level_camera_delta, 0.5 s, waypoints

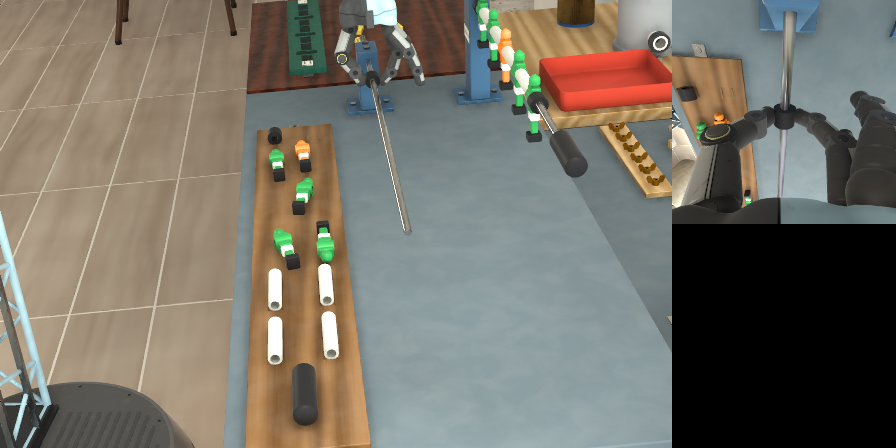R 13 752 2008, 0 100 0, 100 0 5, 20, tips 0 -22 174, 30 95 176, 0 21 178, -30 95 176. Camera 873, -4 48 88, 100 8 0

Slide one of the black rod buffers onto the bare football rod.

R494501596501500500485t500539479i500500500m500440455r500500500
